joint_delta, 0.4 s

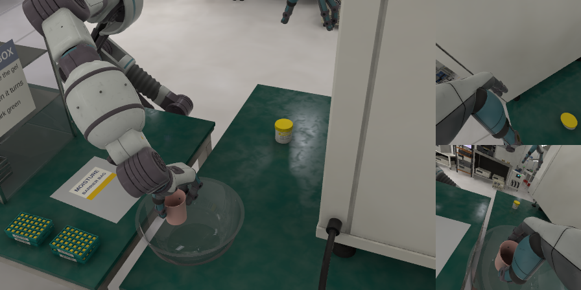R joints -6 122 -11 67 -1 77 66, 589 -710 795, -16 5 -99, 32 95 0, 52, tips 22 19 153, 30 92 155, 5 92 154. L joints 130 26 -75 109 62 -98 77, 736 -47 1012, 0 0 -100, -100 0 0, 119, tips 22 14 152, 30 -130 154, 6 -130 154. Torso joints 270. Camera 1086 -1463 1674, -34 71 -62, 92 40 -5

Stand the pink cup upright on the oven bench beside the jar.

R577529467546498506539485t502518498i500487498m500495499 L500499500499499500500500
